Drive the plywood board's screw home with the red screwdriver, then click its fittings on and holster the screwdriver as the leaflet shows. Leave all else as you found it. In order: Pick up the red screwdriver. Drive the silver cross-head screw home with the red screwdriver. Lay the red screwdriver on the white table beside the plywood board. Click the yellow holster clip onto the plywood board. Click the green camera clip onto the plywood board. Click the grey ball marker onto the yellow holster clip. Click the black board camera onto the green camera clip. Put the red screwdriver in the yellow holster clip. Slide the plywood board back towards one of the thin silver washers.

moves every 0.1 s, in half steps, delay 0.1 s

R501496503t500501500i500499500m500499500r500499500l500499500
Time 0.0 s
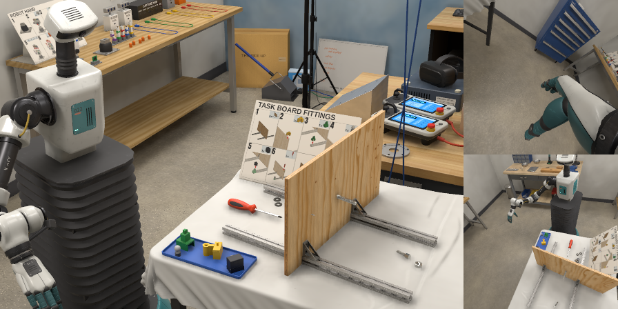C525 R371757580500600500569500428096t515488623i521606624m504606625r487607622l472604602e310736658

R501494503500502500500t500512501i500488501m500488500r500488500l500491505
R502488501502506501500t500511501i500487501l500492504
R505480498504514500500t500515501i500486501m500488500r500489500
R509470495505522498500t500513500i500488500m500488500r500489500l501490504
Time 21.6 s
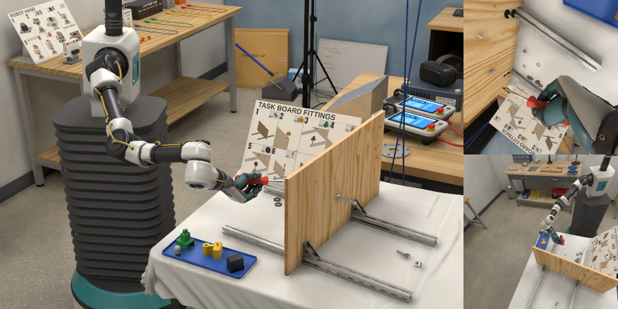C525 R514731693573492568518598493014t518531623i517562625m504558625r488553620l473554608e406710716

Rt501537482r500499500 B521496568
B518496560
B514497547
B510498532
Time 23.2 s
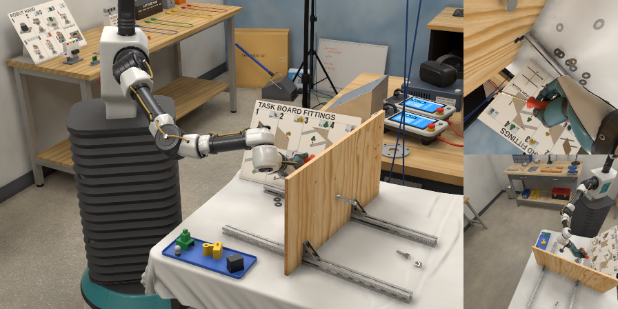C525 R549732723557491582517599499014t515531623i520562626m503559625r487553621l473555608e443710722

R402536487523506522500
R394538485526508524500
R391540483528508524500
R391540483527508526500
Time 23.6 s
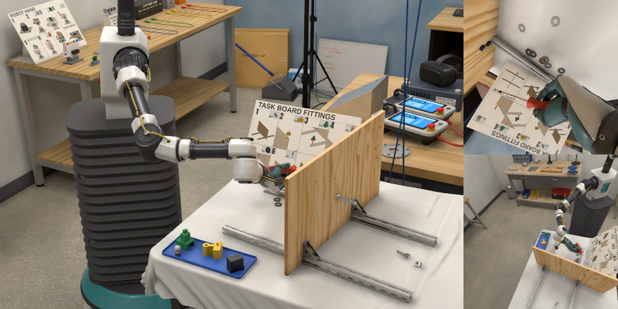C525 R532739720563488577503599514014t515531623i520562626m503559625r487553621l472555608e427705712

R392540484526506525500
R394540485526506524500
R409540486524504520500
R426540489517504515500
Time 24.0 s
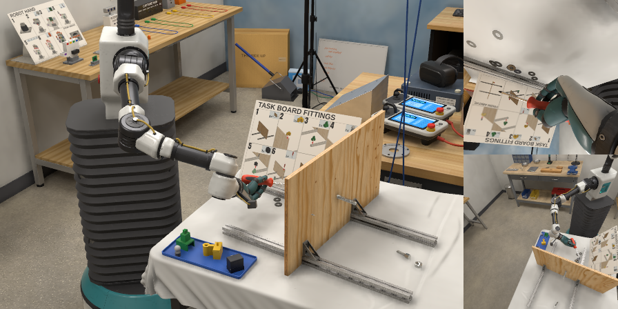C525 R512748716569486571488594531014t515531623i520562626m503559625r487553621l472555608e416693705

R454536494511502510500
R474532499
R490524502
R496514503
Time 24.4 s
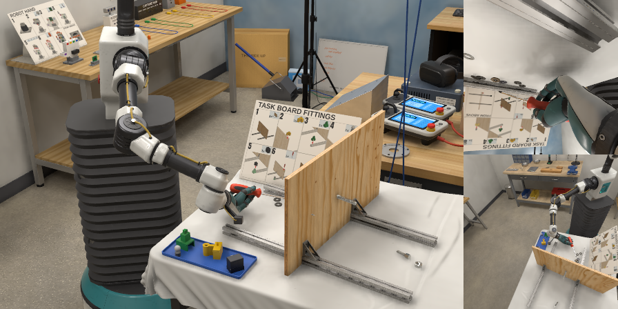C525 R505755715571485569483591538014t515531623i520562626m503559625r487553621l472555608e413694705

R498506504499500502500
hold
Rt502536483i500472487m502487494l499500500
hold
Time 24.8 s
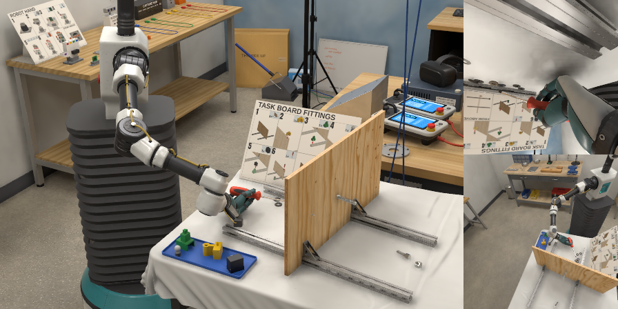C525 R504757715571486569482591537014t515531623i520562626m503559625r487553621l472555608e413697706

hold
Rl501499500
hold
R499494502
hold
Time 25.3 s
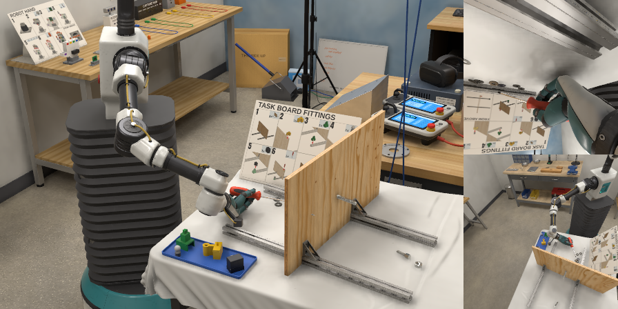C525 R505757715571486569482591537014t515531623i520561626m505559626r487553621l472555609e413697706

hold
R497494501
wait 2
Rt498496500i500499500m500499500r500499500l499500500
Rt497479500i500499500r500499500
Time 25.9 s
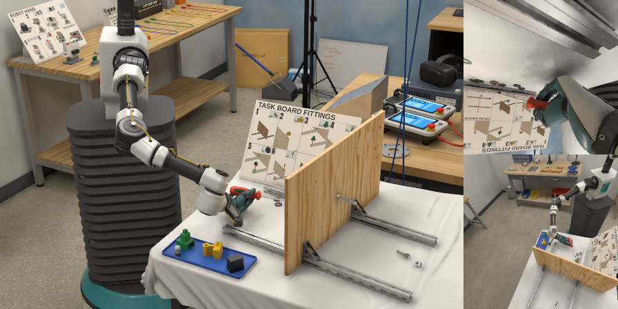C525 R505757714571486569482591537015t515531623i520561626m505559626r487553621l472555609e413696706

Rt498479500i500499500r500500499
Rr500501500
Rt500494500i500501500m500501500r500501500
Rt500501500
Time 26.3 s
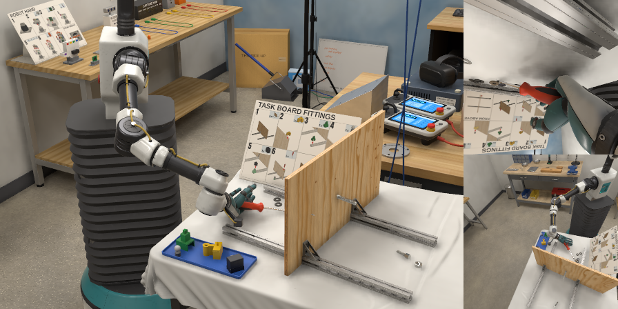C525 R504757714571486569482591537034t513510624i520561626m505558626r487553621l471555609e413696706

Rt500503500i500501500
Rt500504500
hold
hold
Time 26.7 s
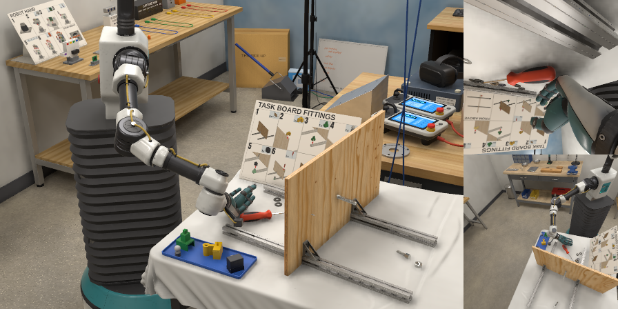C525 R505757715571486569482591537032t513513624i520562626m505559626r487554621l471555609e413696706

R499488502t502501501i501517500m499518500r500522500l501526501
R499476502m499517500l501525501
R500456500498498499500m499515499r501518500
R503442499494496499500m500508499r501511500l502508499
R511434496487492498500
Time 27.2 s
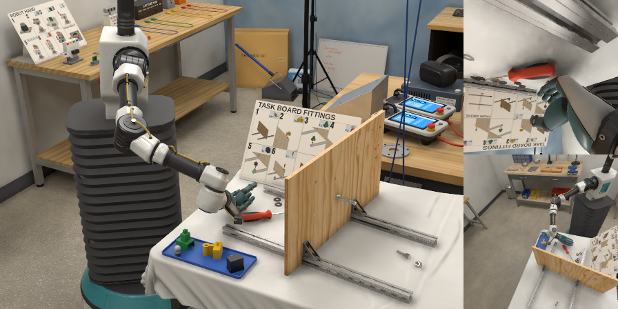C525 R505754714571486569482591537047t514514625i521578626m504575626r487574621l472578610e413693704

R517438493479488499500i500501500
R522446486471482500500
R523456484467480500500
R518464484464478501500
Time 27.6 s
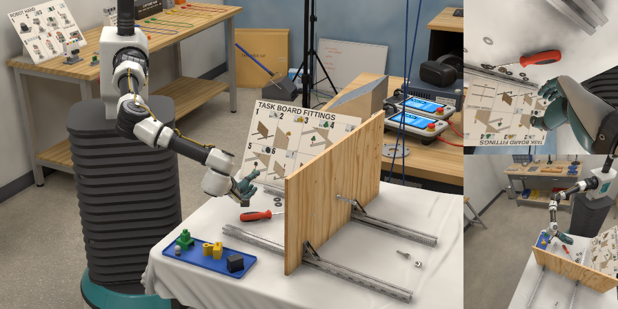C525 R508743713565494575480595525050t515514625i521579626m504579625r488580622l473581610e417680702

R513472486464478501500
R508478488463478503500
R504484491463480503500
R503490493463482503500
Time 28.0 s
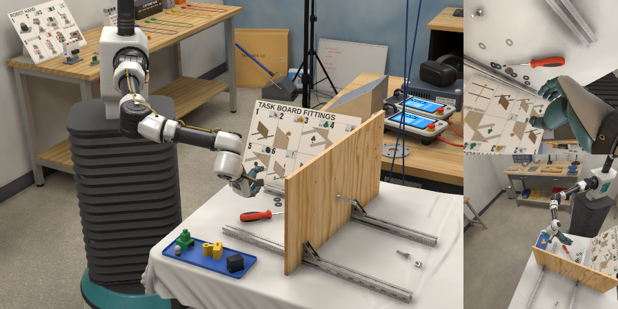C525 R510739710555511583478597502050t515514625i521579626m504579625r488580622l473581610e419681703

R502494492464480501500
R502496492464480501500
R499498493463480503500
R501500494463482503500
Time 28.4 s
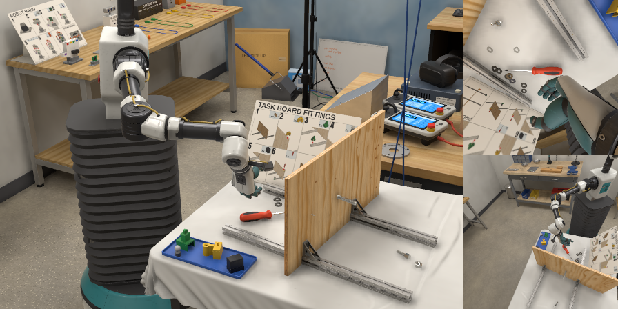C525 R511739708542534584478594473050t515514625i521579626m504579625r488580622l473581610e420683703

R500504496463482503500
R503504495462482500500
R502504496462480500500
R502504496462480500500
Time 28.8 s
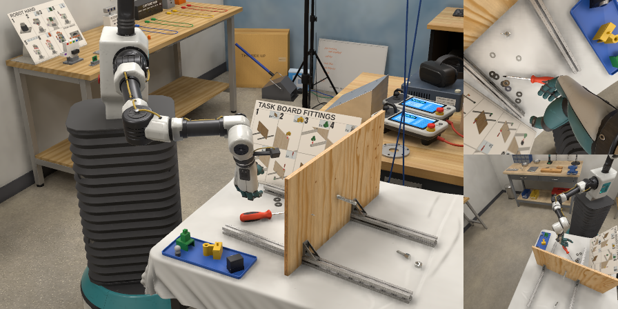C525 R511741706531554578482584449050t515514625i521579626m504579625r488580622l473581610e421687704

R504506497462482500500
R505504498462482500500
R505504498463482498500
R506502501463482498500
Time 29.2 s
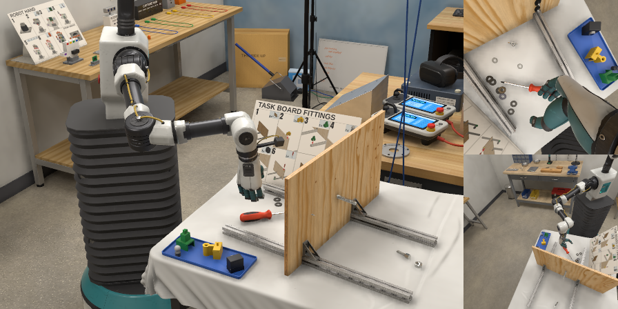C525 R512743704523570567489571430050t515514625i521579626m504579625r488580622l473581610e422693706

R504502500461484497500
R505502503461484497500
R505502503461484497500
R505502504461486497500
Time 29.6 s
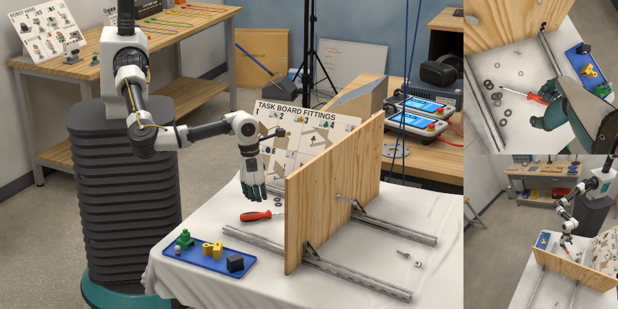C525 R513745703517586548500549413050t515514625i521579626m504579625r488580622l473581610e423701709

R503500504461486497500
R498502504461486497500
R496504505461488497500
R494504504463490498500
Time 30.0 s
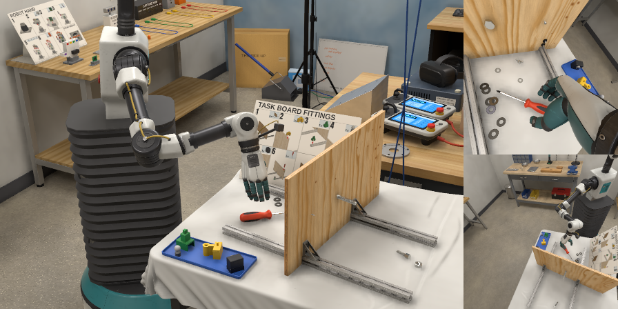C525 R514746703515594530508529405050t515514625i521579626m504579625r488580622l473581610e424712715

R491504505464490501500
R490502502472492502500
R492502503481496502500
R496498500491498500500
